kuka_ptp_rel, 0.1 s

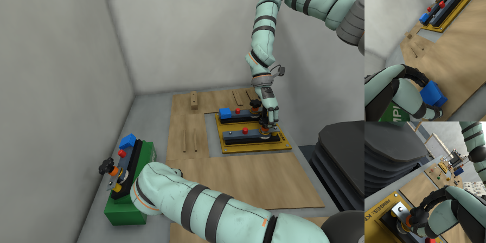R joints 105 87 -121 138 119 -28 -42, 310 -183 84, 0 0 -100, -4 100 0, 33, tips 13 15 104, 20 61 105, 6 61 105. L joints 77 22 -58 42 124 -78 -46, 606 28 23, 1 0 -100, 2 100 0, 53, tips 13 -6 105, 20 -72 105, 5 -72 105. Torso joints 221. Base. Camera 533 331 501, 9 -79 -60, -99 -2 -11

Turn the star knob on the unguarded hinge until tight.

R: PTP_REL {A1 -0.23, A2 0.26, A3 0.17, A4 -0.12, A5 0.57, A6 -0.18, A7 -0.51}
R: GRIP(18.0)
R: SET_thumb({thumb_x 0.1, thumb_y 2.5, thumb_z -0.9})
R: SET_index({index_x -0.7, index_y -1.2, index_z -0.1})
R: SET_middle({middle_x -0.7, middle_y -1.1, middle_z 0.1})
L: PTP_REL {A1 0.00, A2 0.02, A3 -0.02, A4 0.06, A5 -0.02, A6 0.02, A7 0.04}
L: GRIP(54.0)
